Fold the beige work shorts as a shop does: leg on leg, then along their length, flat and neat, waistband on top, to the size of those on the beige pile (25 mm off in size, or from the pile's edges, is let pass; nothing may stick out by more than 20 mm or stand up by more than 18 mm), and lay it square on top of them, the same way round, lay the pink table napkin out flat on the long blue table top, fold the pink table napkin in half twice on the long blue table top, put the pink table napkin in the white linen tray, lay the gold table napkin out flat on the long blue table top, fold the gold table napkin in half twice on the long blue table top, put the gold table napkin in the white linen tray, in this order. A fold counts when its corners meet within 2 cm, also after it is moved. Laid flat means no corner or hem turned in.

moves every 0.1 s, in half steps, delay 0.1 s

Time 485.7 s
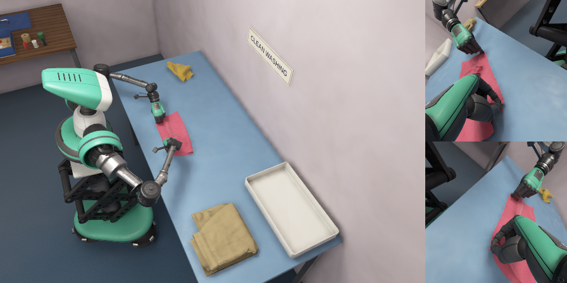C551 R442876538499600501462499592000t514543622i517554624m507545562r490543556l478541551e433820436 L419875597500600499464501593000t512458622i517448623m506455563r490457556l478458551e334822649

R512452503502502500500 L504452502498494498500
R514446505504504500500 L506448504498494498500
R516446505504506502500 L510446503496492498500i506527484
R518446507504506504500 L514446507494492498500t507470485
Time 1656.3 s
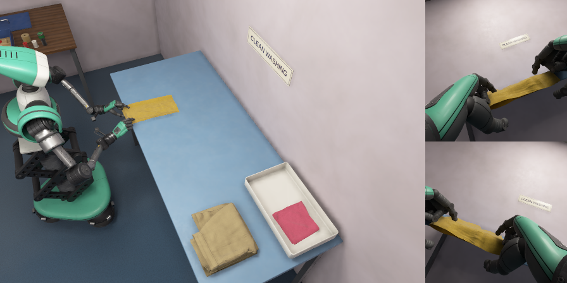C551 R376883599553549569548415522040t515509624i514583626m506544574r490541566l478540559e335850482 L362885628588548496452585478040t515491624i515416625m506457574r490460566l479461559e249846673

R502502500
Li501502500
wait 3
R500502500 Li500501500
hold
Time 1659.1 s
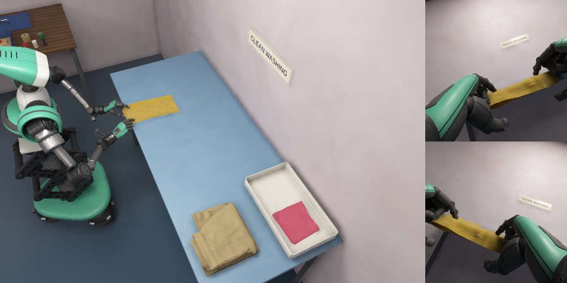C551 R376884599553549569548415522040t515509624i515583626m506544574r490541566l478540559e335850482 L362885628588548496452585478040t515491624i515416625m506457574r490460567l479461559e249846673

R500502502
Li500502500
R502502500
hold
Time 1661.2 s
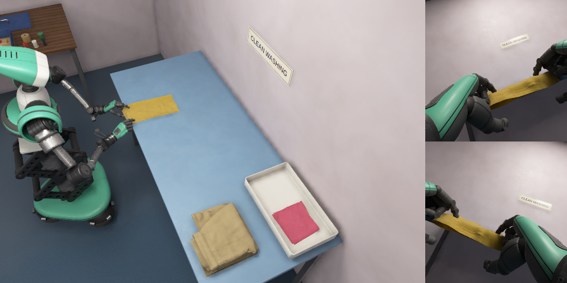C551 R376885599553548569548415522041t515509624i515585625m506544574r490540567l478540559e334851483 L362885628588548496452585478040t515491624i514416625m506457574r490460566l479461559e249846673

hold
Lr499500500
Ri500497500
Rr500500499
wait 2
R500502500 Li501502500r501500501
R498502498 L500502500
R496502498i500497500 L498504498
R496502498 L496504498
R494500498i500496500 L496502496
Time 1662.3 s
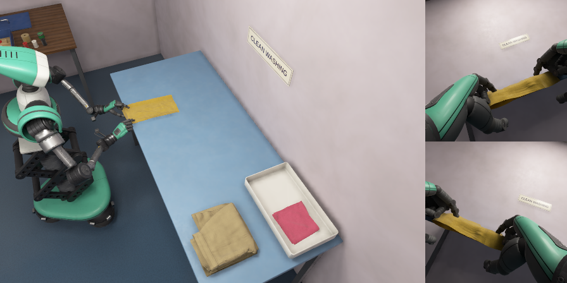C551 R376885599553548569548415522041t515509624i515586625m506544574r490540566l478540559e334851482 L362885628588548496452585478040t515491624i515415625m506457574r490460567l479461559e249846673

R494500496 L494502496i500504500r500500499
R494500496 L494502496
R494500496i501495500
R494500498 L496502496
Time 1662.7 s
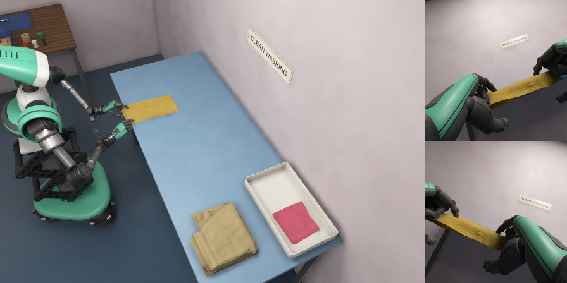C551 R375885598553548569548415522041t515509624i515585625m506544574r490540566l478540559e334851482 L361885628588548496452585477041t515491624i515414625m506457574r490460566l479461559e248846673

R496502498 L494502496i499505500
R496502498 L494502496
R494500496i500495500 L494502498i500506501
R494500496 L494504498
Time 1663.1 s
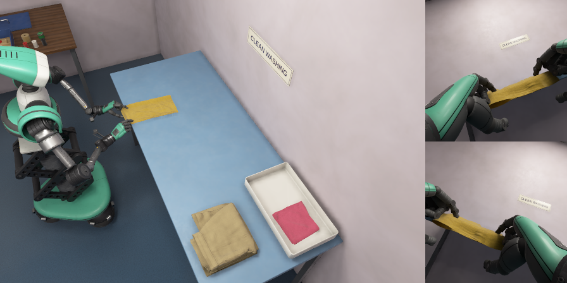C551 R374885598553548569548415522041t515509624i515585625m506544574r490540566l478540559e334850481 L360885627588548496452585477041t515491624i515414625m506457574r490460566l479461559e248846673

R494500498 L494504496i500507500
Li500508500
R498500500 L498502498
Li501509500
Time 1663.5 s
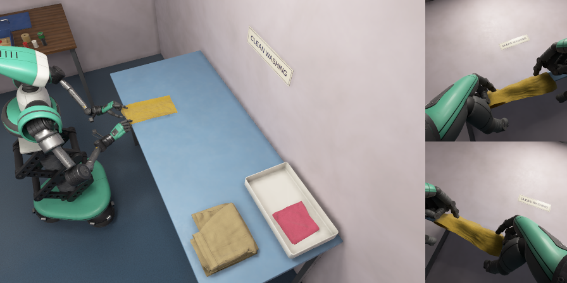C551 R372885597553549569548415523041t515509624i515585625m506544574r490540566l478540559e333850481 L359885627588548496452585478041t515491624i514413626m506457574r490460566l479461559e247846673

hold
hold
Ri500495500 Li501509500
hold
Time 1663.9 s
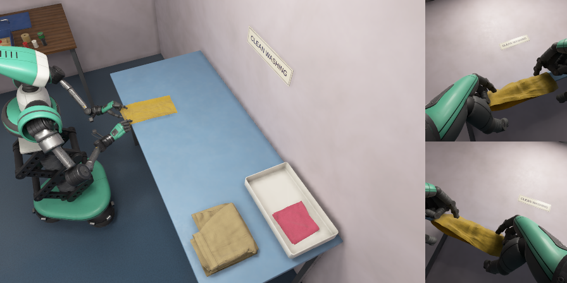C551 R372885597553549569548415523041t515509624i515584625m506544574r490540566l478540559e333850481 L359885627588548496452585478041t515491624i515414626m506457574r490460566l479461559e247846673

hold
Li500510499
hold
hold
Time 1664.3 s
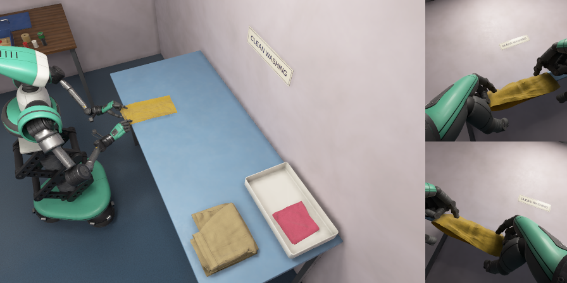C551 R372885597553549569548415523041t515509624i515584625m506544574r490540566l478540559e333850481 L359885627588548496453585478040t515491624i515415626m506457574r490460566l479461559e247846673

hold
hold
hold
hold
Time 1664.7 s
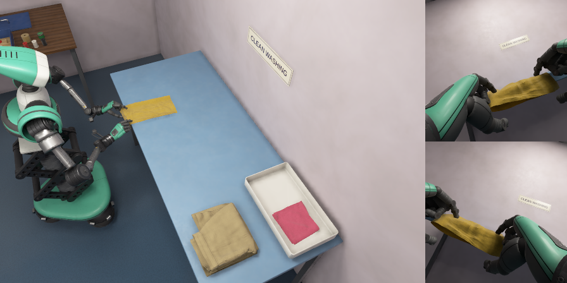C551 R372885597553548569548415523041t515509624i515584625m506544574r490540566l478540559e333850481 L359885627588548496453585478040t515491624i515415625m506457574r490460566l479461559e247846673

hold
hold
hold
R500498500 L498504500i501510500
R500496500502500500500 L498502500500500500500
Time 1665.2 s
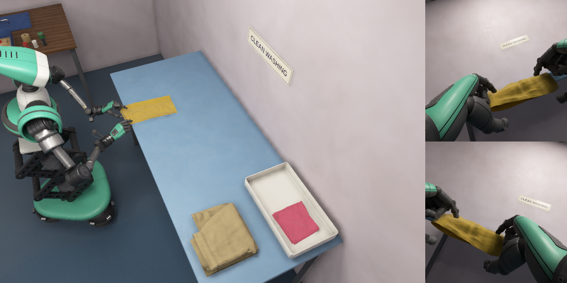C551 R372885597553548569548415523041t515509624i515584625m506544574r490540566l478540559e333850481 L359885627588548496453585478040t515491624i515415625m506457574r490460566l479461559e247846673

R502492498504500496500 L494498500502502498500
R502490498504500494500 L492496501504502494500
R500492498505500488500i499499500 L492498501505500490500i500507500
R496496498509500481500i500503500 L494502496507500484500i500504500
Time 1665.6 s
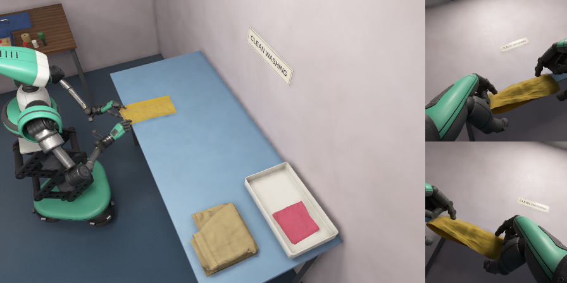C551 R372884597555545570545413521039t515509624i515580625m506544574r490540566l478540559e333850480 L358884627589545496455587480037t515491624i516421625m506457574r490460566l479461559e247846673

R494502498511500479500i500504500 L494504494509500479500i500502500
R492504499511500481500 L494504494509500479500i500501500
R492502497511500481500i500502500 L494502496509500479500i500499500
R492502497509500479500 L494502496509500479500i499495500
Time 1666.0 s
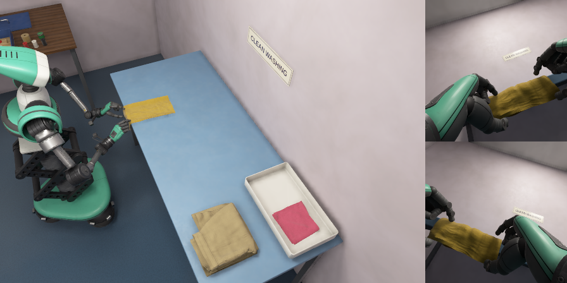C551 R371883596560532573532406514040t515509624i515584625m506544574r490540566l478540559e332852483 L357884626595532499468594485036t515491624i516423625m506457574r490460566l479461559e248849671

R496502498509500479500 L496502498509500481500i499494500
R500502500509500481500 L500502500509500483500i500495500
R508502503505500488500 L508500503505500488500
R512500507504500494500 L514500507503500492500
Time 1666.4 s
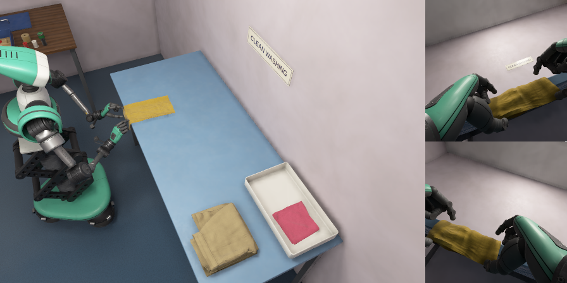C551 R371883596564519575519402508040t515509624i515584625m506544574r490540566l478540559e332855486 L357884626598520501481598491039t515491624i515417626m506457574r490460566l479461559e250851668

R517500509 L519500509
R518500507502500498500 L518500507502500498500
R518500507 L516500507
R517498509 L514498507
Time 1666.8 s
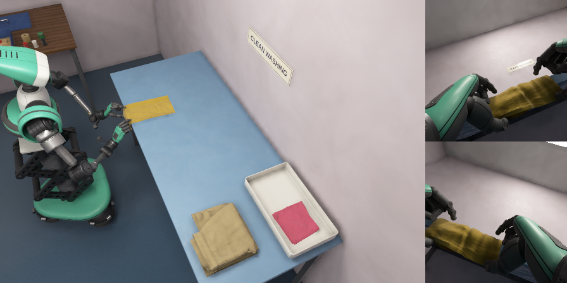C551 R375883598564516575516402507040t515509624i515584625m506544574r490540566l478540559e333856489 L360884628599516501484598493040t515491624i515416626m506457574r490460566l479461559e253853667

R517498509 L512496507
R514498507 L510492505
R508494503 L506490504
R504490502 L502486502
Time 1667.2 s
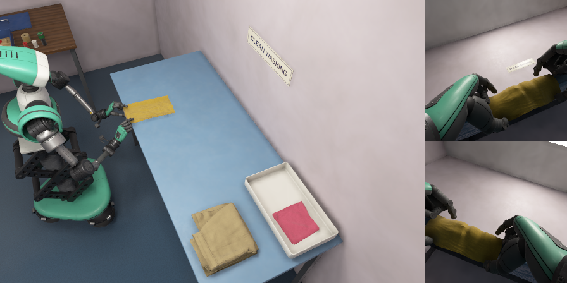C551 R378883600564516575516402507040t515509624i515584625m506544574r490540566l478540559e334856491 L363883629599516501484598492040t515491624i515416626m506457574r490460566l479461559e255852667

R500490500 L500488500
R500492500 L498492498
L498496500
R500498500
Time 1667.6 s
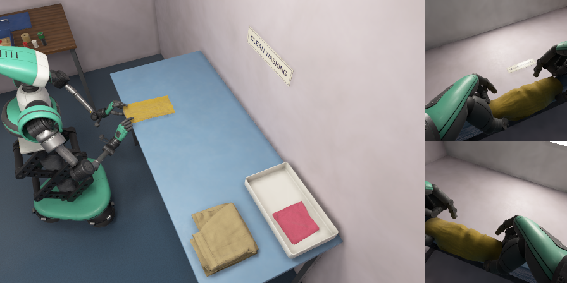C551 R378881600564516575516402507040t515509624i515584625m506544574r490540566l478540559e335855491 L363881629599516501484598492040t515491624i515416626m506457574r490460566l479461559e254852668

hold
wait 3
R500500498500500498500 L500500498500500498500
Ri500501500 L500502498502500496500i500499500
R498502498502500496500 L498504498502500496500
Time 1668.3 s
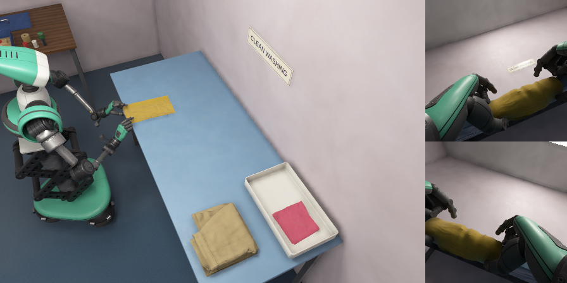C551 R378881600564516575516402507040t515509624i515584625m506544574r490540566l478540559e335855491 L363881629599516501484598492040t515491624i515416626m506457574r490460566l479461559e254852667

R496504498504500494500t500499500i500502500 L498504500502500494500t500502500i499498500
R496506498503500492500 L498504498503500492500i500498500
R496506500503500492500t500498500i500502500 L498506498505500492500t500502500i500498500
R496504498503500492500 L496506498503500492500
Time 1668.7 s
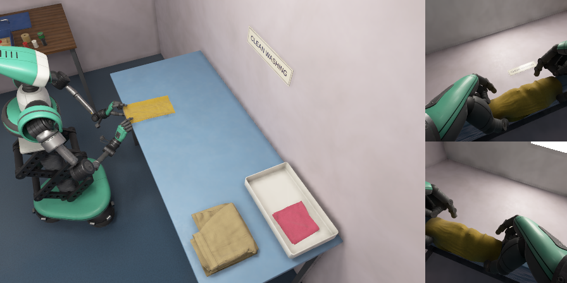C551 R377882599565512575512401505042t515508624i515586625m506544574r490540566l478540559e334856492 L363882629599511501489599494042t515492624i515414626m506457574r490460566l479461559e255853666

R496504498503500492500t500498500i500502500 L496506498503500492500t500502500i500498500
R496506498503500492500 L498506498503500492500
R496506498503500492500t500498500i500502500 L498506498503500492500t500502500i500498500
R496506498503500492500 L498506500503500492500
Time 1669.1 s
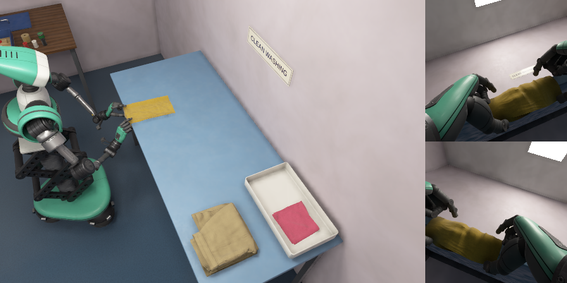C551 R377883599565506576506400503045t515506624i515588625m506544574r490540566l478540559e334857494 L362883629600505501495600497045t515494624i515412626m506457574r490460566l479461559e257854664

R496506498505500492500t500498500i500502500 L498506498505500492500t500502500i500498500
R498506498505500492500i500501500 L498506498505500492500i500499500
R498506498503500490500t500498500i500502500 L498506498503500492500t500502500i500498500
R496504498503500492500t500498500 L498506498503500492500
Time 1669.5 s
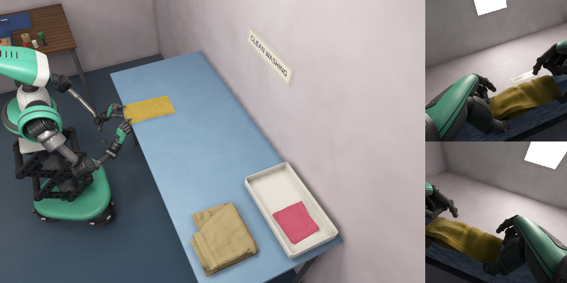C551 R376884598565499576500400499047t515505624i515590625m506544574r490540566l478540559e333858497 L362884629600499501501600501047t515496624i515410626m506457574r490460566l479461559e259856662

R496504498503500492500t500498500 L498506500503500492500t500502500
R498506496503502492500 L498504500503500492500i500499500
R498504498504500494500t500499500i500501500 L498504500504500494500
R496504500502500496500 L498504498502500496500
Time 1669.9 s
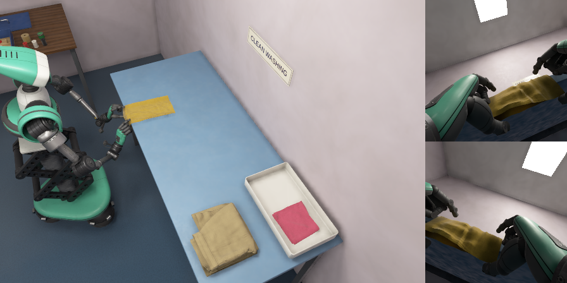C551 R376885598565493575493400497050t515503624i515591625m506544574r490540566l478540559e333860500 L361885628600493501507600503050t515498624i515409626m506457574r490460566l479461559e261857659

L500502498502500496500
R500500498500500498500
L500500500
R500500500
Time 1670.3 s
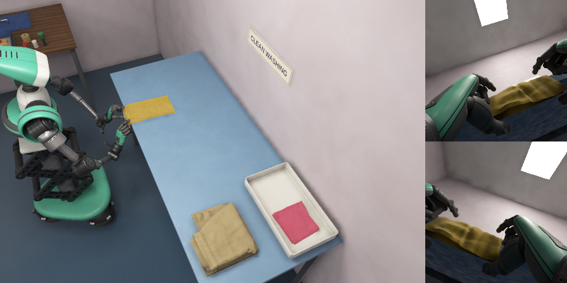C551 R375885598565491575491401496051t515502625i515592625m506544574r490540566l478540559e333860501 L361885628599490501510599504050t515498624i515409626m506457574r490460566l479461559e262858658

hold
hold
hold
hold
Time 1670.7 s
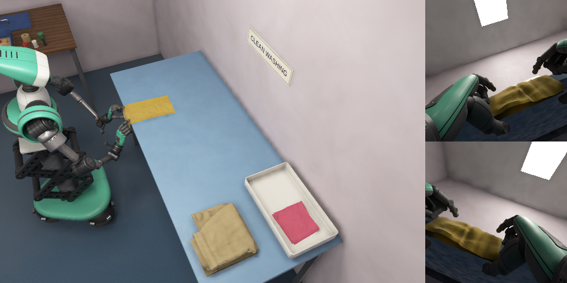C551 R375885598565491575490401496051t515502625i515592625m506544574r490540566l478540559e333860502 L361885628599490501510599504050t515498624i515409626m506457574r490460566l479461559e262858658

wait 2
R500500500
R500502502502500498500 L500500502502500498500
R500502502504500494500 L500502502502500496500
R500502504503500492500 L502504502504500494500
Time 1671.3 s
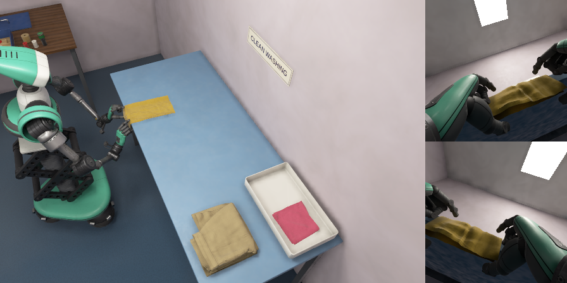C551 R375886598565491575490401496051t515502625i515592625m506544574r490540566l478540559e333860502 L361886628599490501510599504050t515498624i515409626m506457574r490460566l479461559e263858658

R502504504503500492500 L504504502503500492500
R502504506505500492500 L504504502505500490500
R502504506505500490500 L504504502505500490500
R502504506505502490500 L502504504505500490500
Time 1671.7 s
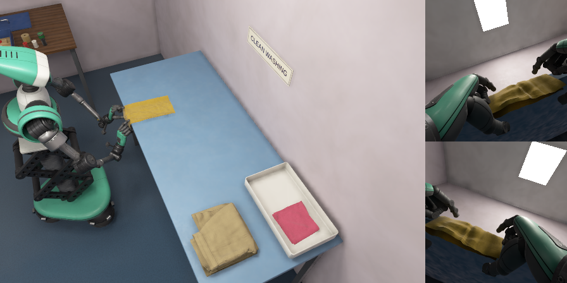C551 R375886599564485575485401493051t515502625i515592625m506544574r490540566l478540559e332861507 L361886629599485501515599507050t515498624i515409626m506457574r490460566l479461559e265859655

R502504506505502490500 L502502502505500490500
R500502504505500490500 L502502502505500490500
R500500504505500488500 L502502502503500490500
R500502504505500488500 L502502500503500490500
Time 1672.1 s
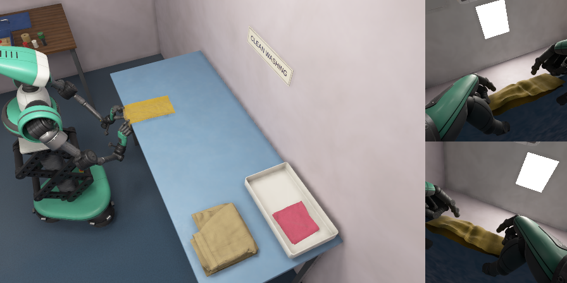C551 R376887600563476574476404489051t515502625i515592625m506544574r490540566l478540559e332862514 L362887629597476500524596511050t515498624i515409626m506457574r490460566l479461559e269860651

R500500502503500492500 L502498500503500492500
R500496500504500494500 L500494500504500494500
R500492500 L500492500502500496500
R500488500 L500490500
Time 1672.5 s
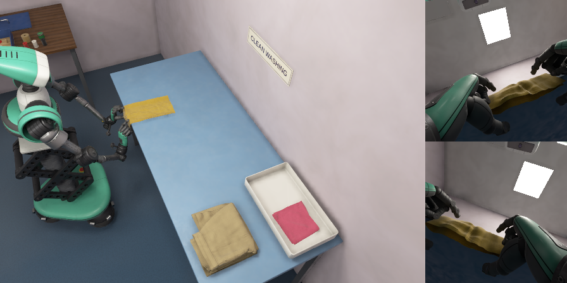C551 R376886600561469573469406486051t515502625i515592625m506544574r490540566l478540559e331863520 L362886629595470499530594514050t515498624i515409626m506457574r490460566l479461559e273861647

R500488498 L500488500
R500488498 L500486500
R500488500 L498488500
R500486500 L498488500
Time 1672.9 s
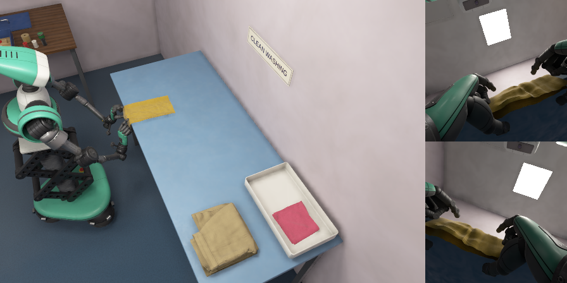C551 R376884600561468573469406485051t515502625i515592625m506544574r490540566l478540559e332862517 L362884629595469499531594514050t515498624i515409626m506457574r490460566l479461559e272860649

R500488500 L500488500
R498488500 L500488500
R500490498 L500490500
R500492498 L498492500
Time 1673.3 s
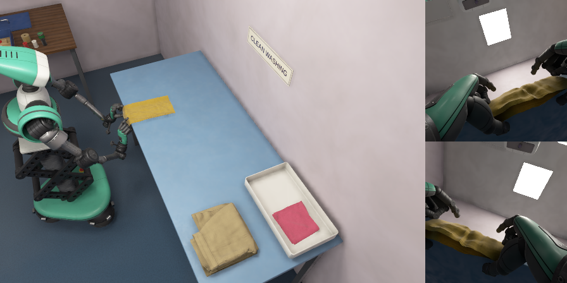C551 R376882600561469573469406485051t515502625i515592625m506544574r490540566l478540559e333861515 L362882629595469499530594514050t515498624i515409626m506457574r490460566l479461559e270859652

R500494500
L500498500
hold
hold
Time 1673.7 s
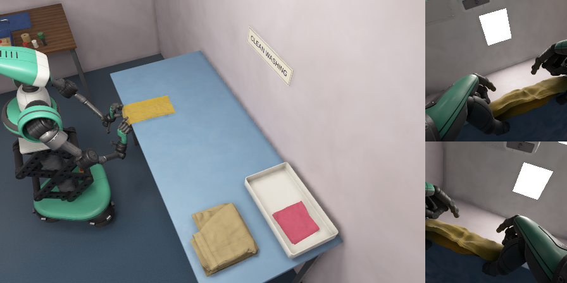C551 R376880600561468573469406485051t515502625i515592625m506544574r490540566l478540559e334861513 L362881630595469499530594514050t515498624i515409626m506457574r490460566l479461559e270859653

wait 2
R498500500 L498498498
R496500498 L496498498
R494498498498500502500 L494498496
R494498496 L494498496500500502500
R492496495498500504500 L492498495498500504500
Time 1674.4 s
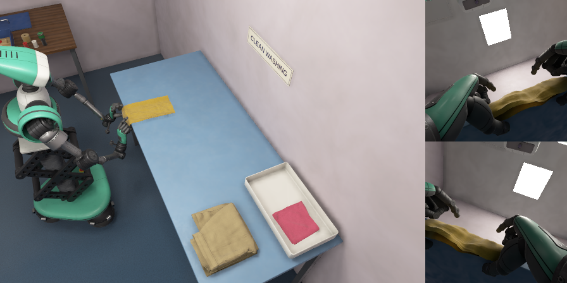C551 R375880600561469573469406486051t515502625i515592625m506544574r490540566l478540559e334861513 L362880629595469499530594514050t515498624i515409626m506457574r490460566l479461559e269859653

R490496497498500504500 L490496495
R490496497498500504500 L490494497498498502500
R490494497498500504500 L492494497498498504500
R492492495496500504500 L492494495498500506500
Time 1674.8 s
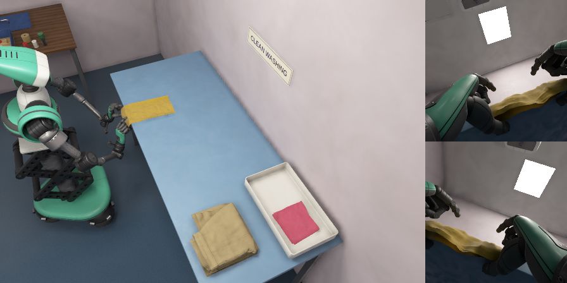C551 R373880599562472573472405487051t515502625i515592625m506544574r490540566l478540559e334861509 L360880628596472500528595513050t515498624i515409626m506457574r490460566l479461559e267859655

R492492495496500506500 L490492495498500506500
R492492495497498508500 L490492495497500508500
R492492497497498508500 L492490497495500508500
R492490497497500508500 L494490496497502508500
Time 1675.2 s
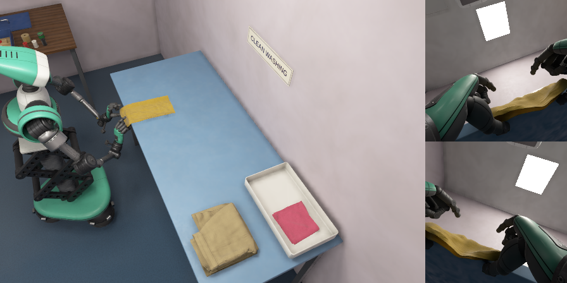C551 R372879598563477574477403489051t515502625i515592625m506544574r490540566l478540559e334860504 L358879627597477501523597511050t515498624i515409626m506457574r490460566l479461559e263857659

R492490499497500508500 L494490498497500508500
R496490496495500508500 L494490498495500508500
R496490498495500510500 L496490498495500510500
R496490498495500510500 L496490498495500510500
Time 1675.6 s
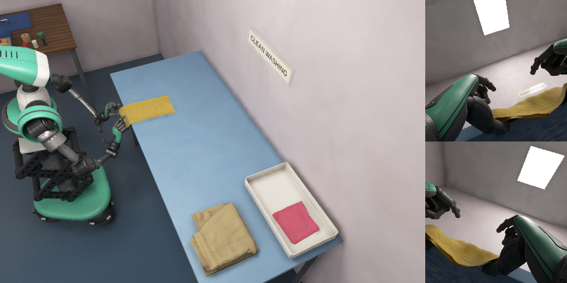C551 R370877598564483575483402492051t515502625i515592625m506544574r490540566l478540559e334858499 L357877627599483501517598508050t515498624i515409626m506457574r490460566l479461559e259856662

R496490498495500512500 L496488498495500510500
R498488496495500512500 L496488498495500510500
R498488498495500510500 L498488498495500510500
R498488500497500510500 L498490500495500512500
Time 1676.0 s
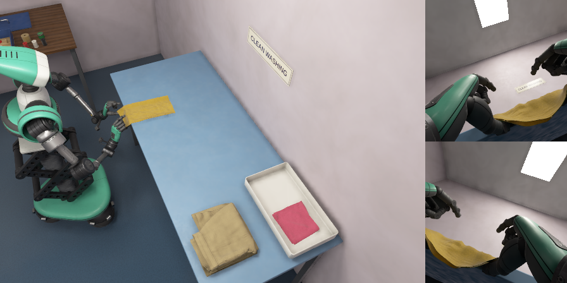C551 R370875597565492575492400497051t515502625i515592625m506544574r490540566l478540559e334857493 L356875626600491502509600504050t515498624i515409626m506457574r490460566l479461559e256854665

R498490500495500510500 L498490500495500512500
R500490498495500510500 L500490500495500510500
R500490498495500512500 L500490500495500510500
R500490500495500512500 L500490500495500510500
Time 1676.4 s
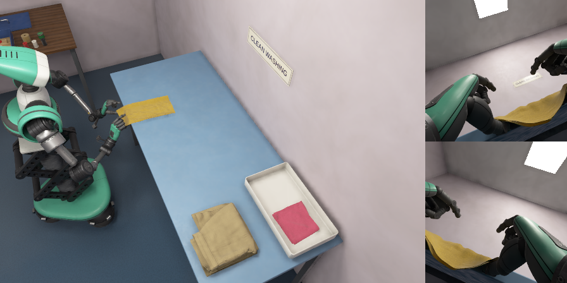C551 R369873597566500575499400500051t515502625i515592625m506544574r490540566l478540559e334855490 L356873626600500502500600500050t515498624i515409626m506457574r490460566l479461559e253851668

R500490500495500510500 L500490500495500510500
R502490500495500510500 L502490500495500510500
R502492502495500512500 L502490500495500512500
R500492502497500510500 L500492502495500510500
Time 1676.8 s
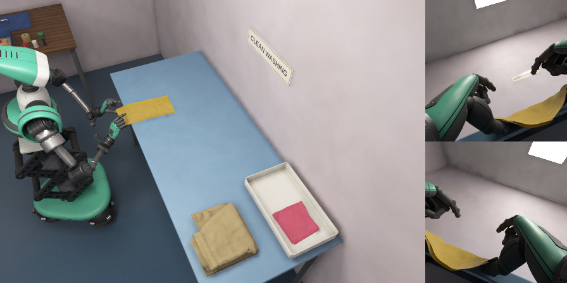C551 R369872597565508575508400504051t515502625i515592625m506544574r490540566l478540559e334853486 L356872626600508502492600496050t515498624i515409626m506457574r490460566l479461559e250849670

R500492500497500508500 L500492500497500508500
R500494500496500506500 L502494500498500506500
R502496500498500504500 L502496502498500504500
L500498502498500502500
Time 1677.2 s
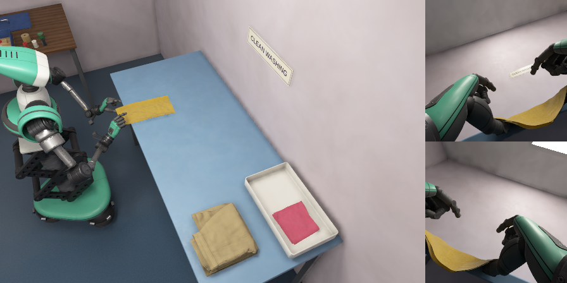C551 R370871598565515575515401507051t515502625i515592625m506544574r490540566l478540559e334852484 L356871626599514502486599494050t515498624i515409626m506457574r490460566l479461559e249848672

hold
hold
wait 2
R500502500t500501500i500499500 L500504498t500499500
R498506500t500507500i500492500m500500499 L500506498t500492500i500506500m500500499r500500499
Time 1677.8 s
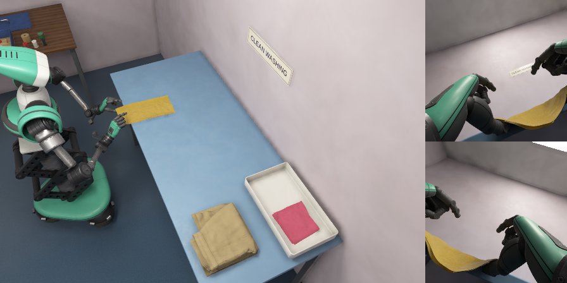C551 R370871598565515575515401507051t515502625i515592625m506544574r490540566l478540559e334852484 L356870627599515501485599493050t515498624i515409626m506457574r490460566l479461559e248847672

R498508498t500501500i500498500m500499500 L498508498t500497500i500501500m501500500r499500500
R498508498t500504500i500495500 L498508500t500495500i500504500r499500500
R498508500t500504500i500495500m500500501 L498508500t500496500i500504500r500500501
R498508500t500507500i500495500 L498506500i500507500
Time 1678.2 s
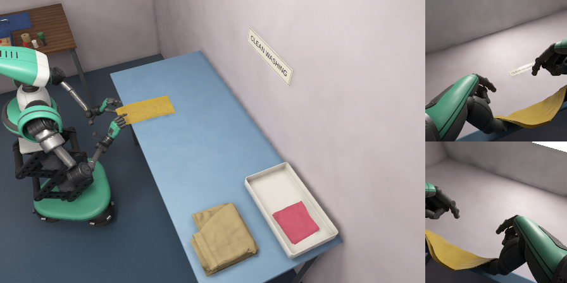C551 R370872597565515575515401507045t515506625i515587625m506543574r490540566l478540559e334852484 L356872626599515501485599493044t515493624i515411626m506457574r490460566l479461559e249848671

R498506498t500504500i500495500 L498506498t500496500i500504500
R498506498t500505500i500495500 L500508498t500494500i500506500
R498508500t500503500i500495500 L500508500t500496500
R498508500t500505500i500495500 L498508500t500495500i500507500
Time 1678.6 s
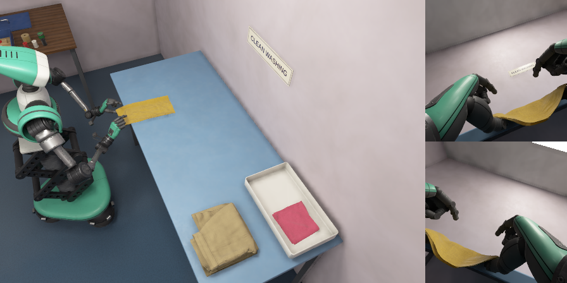C551 R369874597565515575515401507036t515512625i515580625m506544575r490540566l478540559e333853484 L356874626599515501485599493035t515488624i515418626m507457574r490460567l479461559e249849671

R498506500t500509500i500495500 L498508500t500492500i500505500
R500506498t500511500i500495500 L498508498t500494500i500506500
R500508498t500509500i500495500 L498506498t500491500i500506500
R498508498t500504500i500494500 L498506500t500495500i500506500
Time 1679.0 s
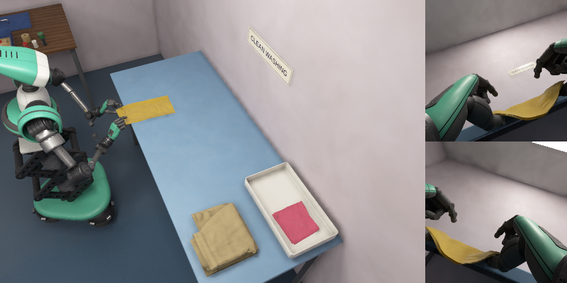C551 R369875597565515575515401507024t515521625i515574625m506544575r490540566l478540559e333853485 L356875626599515501485599493024t515480624i515426626m507457574r490460567l479461559e249849670

R498508500t500504500i500494500 L500508500i500506500
R498508500t500504500i500494500 L500508498t500496500i500506500
R498508500t500505500i500494500 L498508498t500496500i500506500
R498506498t500505500i500494500 L498506500t500494500i500506500
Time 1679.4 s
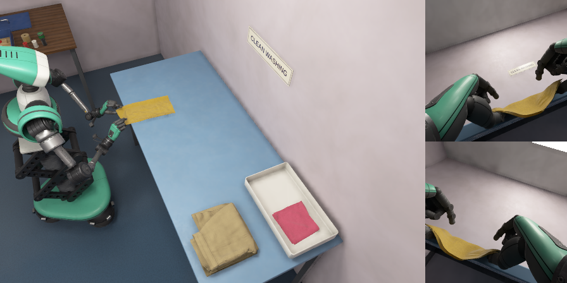C551 R369877597565515575515401507014t515526625i515568626m506544575r490540566l478540559e333854486 L355877626599515501485599493015t515475624i515433626m507457574r490460567l479461559e249850669

R498506498t500505500i500494500 L498506500i501507500
R498506498t500505500i501494500 L498506500t500496500
R500504500t500503499i500496499 Lt500495500
Rt501510497i502490497m500500498r500501499l501500499 L500502500t500495500
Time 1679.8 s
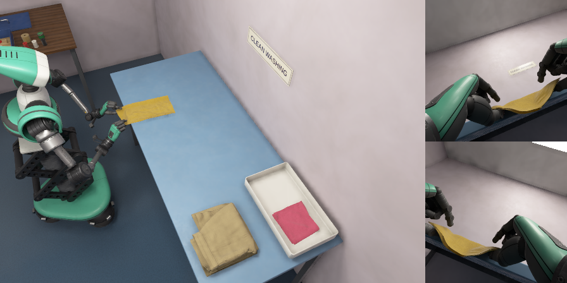C551 R368879597565515575515401507005t515532625i515560626m506544575r490540566l478540559e332854486 L355879626599515501485599493006t515469624i516441626m507457574r490460567l479461559e249850669

R500500500t500502500i500499500m500500499r500501500l501499500 Lt501495499i501507498m499500499r500500499
Rt500504499i500497499 Lt501490497i502513496m500500497r500500497l500500498
Rt499497501i499503501m500500501r500500501 Lt500496500i500505500m499500500r500500499l500500501
Rt500502501i500498501 Lm500500501r500500501l500500501
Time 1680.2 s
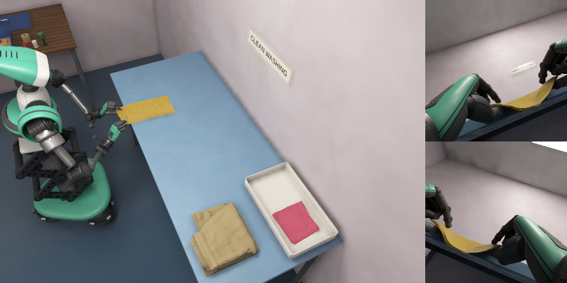C551 R368879597565515575515401507000t515538624i516555625m506544573r490541565l479539559e332855486 L355879626599515501485599493000t516464624i517445625m506457574r490460566l479461559e249851669

Lt500490497i501509497m500500501r500499500l500500501
Rt500504500i500496500 Lt503475489i505524488m500500497r500500497l500500497
Rt500506500i501494499 Lt504465482i507533480l501500497
Rt500506500 Lm500500497r500500497
